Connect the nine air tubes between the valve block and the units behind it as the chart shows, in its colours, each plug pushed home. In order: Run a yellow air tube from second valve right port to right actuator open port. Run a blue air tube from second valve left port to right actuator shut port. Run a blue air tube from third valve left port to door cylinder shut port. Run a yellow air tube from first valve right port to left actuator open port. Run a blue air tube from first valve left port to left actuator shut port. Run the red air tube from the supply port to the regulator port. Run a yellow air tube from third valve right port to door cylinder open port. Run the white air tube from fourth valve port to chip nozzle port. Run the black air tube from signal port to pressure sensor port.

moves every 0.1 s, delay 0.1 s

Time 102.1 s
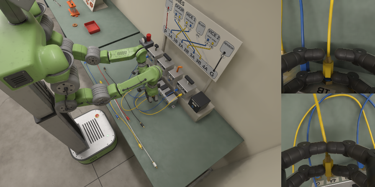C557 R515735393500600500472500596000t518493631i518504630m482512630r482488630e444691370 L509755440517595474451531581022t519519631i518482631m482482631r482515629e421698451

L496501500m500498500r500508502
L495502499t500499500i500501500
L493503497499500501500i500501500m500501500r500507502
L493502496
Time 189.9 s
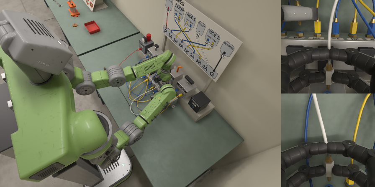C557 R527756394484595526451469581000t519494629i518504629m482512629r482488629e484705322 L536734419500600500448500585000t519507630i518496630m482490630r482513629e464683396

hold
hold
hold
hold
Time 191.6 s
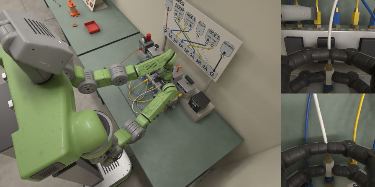C557 R532756397485595527451469582000t519494629i518504629m482512629r482488629e487703325 L541734421501600500449501586000t519507630i518496630m482490630r482513629e467681398

R508499505 L508499505
R508499505 L508499505
R508500505 L507499506
L506499505
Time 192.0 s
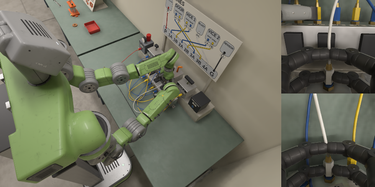C557 R533756398485595527451469582000t519494629i518504629m482512629r482488630e489702326 L543734422501600500448501586000t519507630i518496630m482490629r482513629e470680399

R505499502
hold
hold
R505499503t500514489i500477481m500476483r500524482 L504499504t500483487i500525479m500524482r500475483
R506499503t500501497i500495493m500491493r500509493 Lt500494494i500511490m500513492r500486492
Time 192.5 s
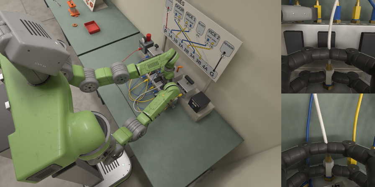C557 R533756398485595527451469582000t519494629i518504629m482512629r482488630e489702326 L543734422502600500448501586000t519507630i518496630m482490630r482513630e470680399

Rt500483501i500518501m500510500r500489500 L503499503t500507500i500493498m500498499r500500499
R505499503t500477501i500526501m500518501r500482501 Lt500511500i500487500m500492501r500506501
R503499501t500476502i500528502m500520502r500479502 L502500502t500512501i500485500m500491501r500507501
R502500499t500488501i500515501m500512502r500478503 L499501500t500507501i500489502m500491502r500507502
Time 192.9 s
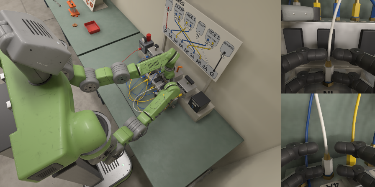C557 R533756400485595527452469582043t519470631i518529630m482529630r482481628e489702327 L544734424502600500448501586020t519519631i518483630m482483630r482518630e470680399

R503500497t500497500i500505500r500478502 Lt500502500i500496501m500497501r500503501
Rm500500501r500479502 L498499497t500499500r500501500
R503498497t500502500m500499500r500485501 L500497497i500501500r500499500
R501494497r500492501 L499494498
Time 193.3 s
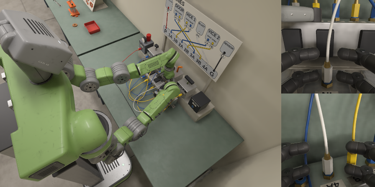C557 R534755398485595527452469582045t519470631i518531630m482530631r482460631e489702326 L544733423502600500449500586022t519519631i518481631m482481631r482519631e469680399

R500482493r500497500 L496483498
R497471488499500499500r500501501 L491474496
R488463481497503499500r500504500 L478471494500497500500
R479461474494506498500r500509500 L463478491500494501500
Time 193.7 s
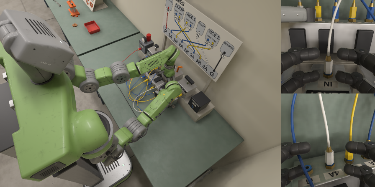C557 R532744393488596526454471584044t519470631i518531630m482530631r482461631e487701324 L538724421502600501446501584021t519518631i518481631m482481631r482519631e466678398

R470463469491510498500r500509500 L451487491500491501500
R466467467489513497500r500509500 L445495493499488501500
R469473465487515497500r500506499 L443499497499485502500
R474477464486515497500r500504499 L444499500499483503500
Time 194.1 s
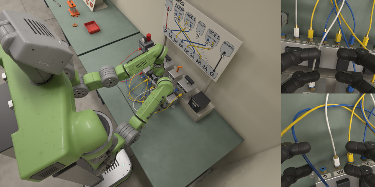C557 R521733381495599515467484593044t519470631i518531630m482530631r482470631e477698316 L519722419503600501435501576021t519518631i518481631m482481631r482519631e449683394

R481482465487515497500r500501500 L448497503499482503500
R487486468488513497500r500499500 L455497503499484502500
R493491480492508498500 L472498501499490502500
R497496491
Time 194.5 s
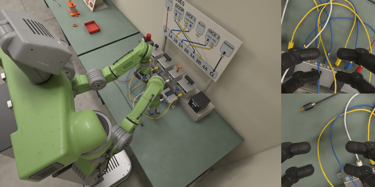C557 R516727369501600501483499599044t519470631i518531630m482530631r482471631e471691311 L502720420502600500420501561021t519518631i518481631m482481631r482519631e435685391

Rr500499500 L498500500500499502500
R500501500499500501500
hold
R498499499
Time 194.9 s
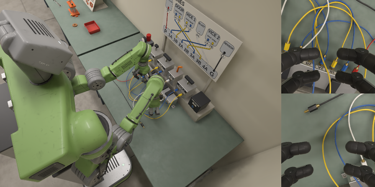C557 R516727369500600500484500599044t519470631i518531630m482530631r482470631e471690311 L502720421500600500420500560021t519518631i518481631m482481631r482519631e435684391

hold
hold
L499500499
R498500499 L499500499
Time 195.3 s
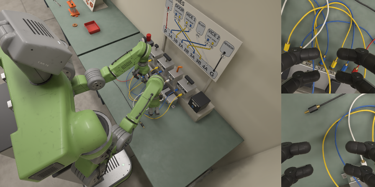C557 R515727368500600500484500599044t519470631i518531630m482530631r482470631e471690311 L501720420500600500420500560021t519518631i518481631m482481631r482519631e435684391

hold
hold
R499499499
hold
R498501498500503500500t500506500i500495500m500494500r500506500 L494502503500497500500
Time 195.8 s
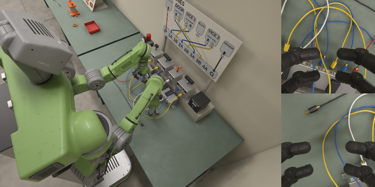C557 R515727368500600500484500599044t519470631i518530630m482530631r482470631e471690311 L501720420500600500420500560021t519518631i518481631m482481631r482519631e435684391

R496505497500507500500t500511500i500489500m500489500r500511500 L484507510500493500500
R493509496500511500500t500503500i500497500m500498500r500502500 L472512519500489500500
R491512495500515500500t500504498i500492497m500492496r500507497 L462515526500486500500
R490514494500518500500t500497500i500498500m500497500r500502500 L457517529500484500500
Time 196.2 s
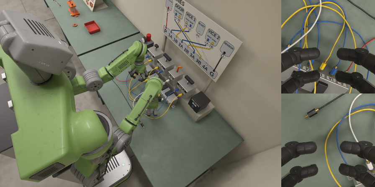C557 R513730367500600500498500600031t519477630i518524630m482523630r482477630e469694309 L492725427500600500412500548021t519518631i518481631m482481631r482519631e429688391

R490515494500519500500t500501500i500496500m500496500r500504500 L456519530500483500500
R490515494500519500500t500502501i500497502m500498502r500503502e493511492 L456520530500482500500
R490515494500519500500t500505500r500502501 L456520531500482501500
R490515493500519500500t500506497i500491496m500491496r500509496e493510491 L456519531501483501500e492508501
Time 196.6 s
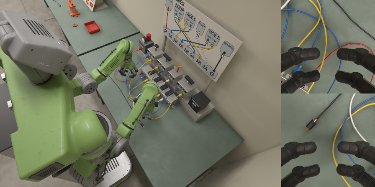C557 R508737364500600500529500596022t519480631i518519631m482518631r482481631e466700306 L471734442501600499402501522021t519518631i518481631m482481631r482519631e420695391

R490515493500519500500t500513493i500481489m500480488r500520488 L456518530501483501500
R490515494500519500500t500501500i500498499m500498499r500502499e493508490 L455519530501483501500e493505500
R490515494500519500500t500497503i500507504m500508504r500493504 L455519530501482501500
R490515494500519500500e492505490 L456519531501482500500
